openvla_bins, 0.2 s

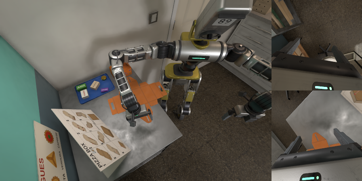R 36 180 731, 31 64 70, -94 31 14, 110. L 559 160 689, 4 56 83, 99 7 -9, 110. Base. Camera 1696, -4 -56 -83

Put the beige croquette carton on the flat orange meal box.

69 114 147 127 124 137 255 128 128 128 128 128 128 255 128 128 128
